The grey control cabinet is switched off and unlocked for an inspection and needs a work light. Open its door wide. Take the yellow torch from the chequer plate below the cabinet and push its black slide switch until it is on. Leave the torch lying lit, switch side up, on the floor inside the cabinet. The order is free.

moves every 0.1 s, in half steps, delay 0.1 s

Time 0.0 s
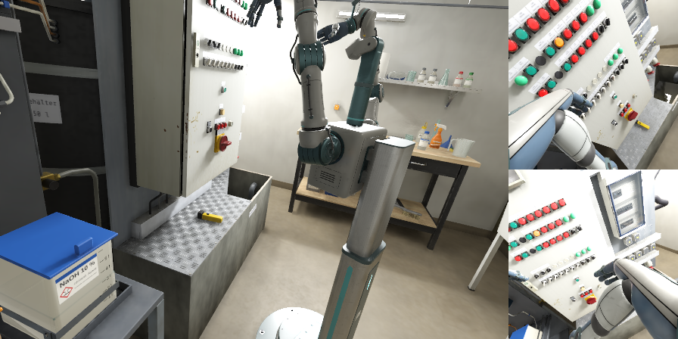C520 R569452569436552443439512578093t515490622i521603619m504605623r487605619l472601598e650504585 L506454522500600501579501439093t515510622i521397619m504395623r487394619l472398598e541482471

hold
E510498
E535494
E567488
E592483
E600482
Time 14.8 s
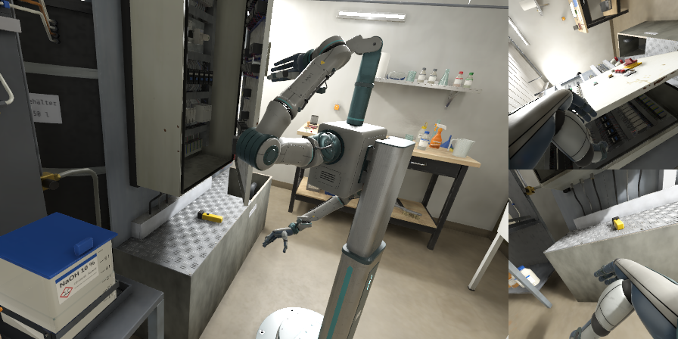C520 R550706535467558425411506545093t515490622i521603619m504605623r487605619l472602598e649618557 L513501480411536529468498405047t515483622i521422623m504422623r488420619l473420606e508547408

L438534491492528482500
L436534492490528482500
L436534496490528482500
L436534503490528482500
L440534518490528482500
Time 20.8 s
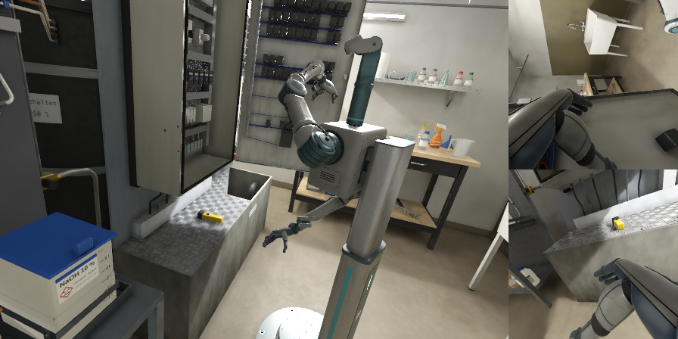C520 R550706535467558425411506545093t515490622i521603619m504605623r487605619l472602598e649618557 L600520622501571571400500501093t515510622i521396619m504394622r488395619l472398598e540513519

L493506468501494502500
L486510445500492500500
L480512432499490498500
L482514436500490500500
L487512447500492500500
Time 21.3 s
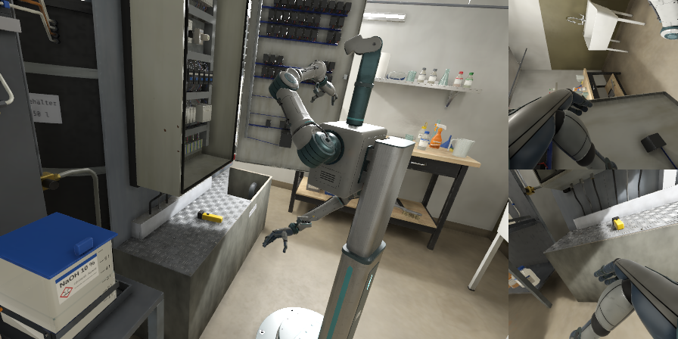C520 R550706535467558425411506545093t515490622i521603619m504605623r487605619l472602598e649618557 L596523608495570571400500492093t515510622i521396619m504394622r488395619l472398598e527505506

L493508468498494501500
L498504490498498501500
hold
hold
L500500500
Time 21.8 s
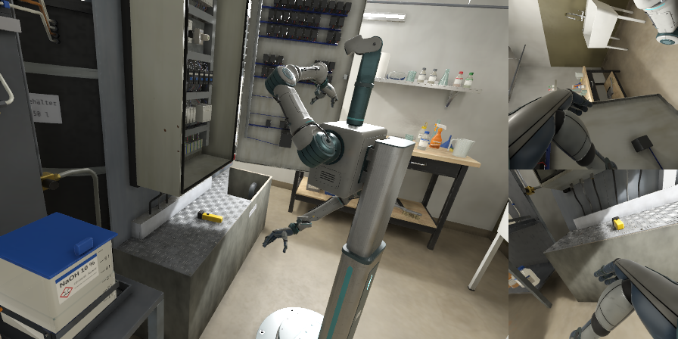C520 R550706535467558425411506545093t515490622i521603619m504605623r487605619l472602598e649618557 L595524604493571571400500490093t515510622i521396619m504394622r488395619l472398598e524503502

R500506500e500508500 L499506498e497512503
R500520500e500520500 L500518500e497524503
R500534500e500534500 L501534502e500534500
R500544500e497542497 L501546502e500540500
R500552500e493546494 L500552500e497544499
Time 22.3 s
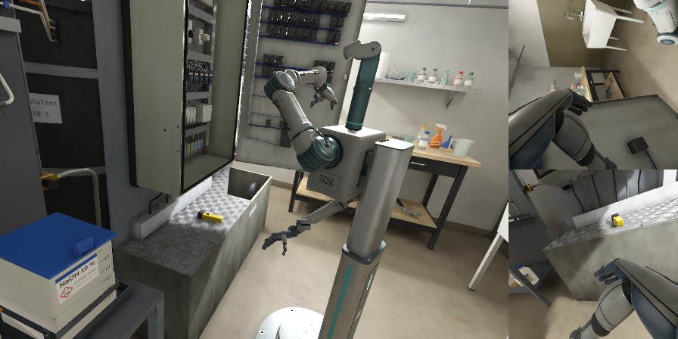C520 R550713535467558425411506545093t515490622i521603619m504605623r487605619l472602598e649625557 L595531604493571570400500490093t515510622i521396619m504394622r488395619l472398598e524510503

R500548500e494544496 L497546499e497542499
R500542500e500542500 L499542498e498542501
R500538500e503540501 L500538500e500540500
R500542500e500540500 L502542499e500540500
R500538500e501540502 L500540500e500540500
